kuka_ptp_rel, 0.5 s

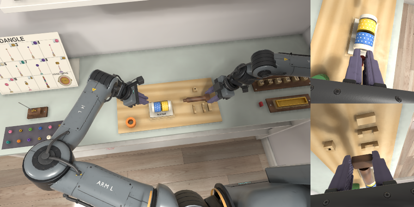R joints 88 28 -101 102 -55 3 75, 461 3 936, 0 42 -91, -100 1 0, 37. L joints 107 66 -124 98 -51 34 -141, 473 316 966, -1 -57 -82, -100 -2 3, 10. Torso joints 505. Base. Camera 140 308 1752, 37 -5 -93, -14 -99 -1

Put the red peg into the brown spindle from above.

R: PTP_REL {A1 -4.63, A2 -8.49, A3 -1.27, A4 -7.90, A5 2.72, A6 -3.04, A7 -0.69}
R: GRIP(27.2)
L: PTP_REL {A1 0.32, A2 2.15, A3 -0.76, A4 -2.53, A5 -0.81, A6 3.78, A7 -5.70}
L: GRIP(0.1)
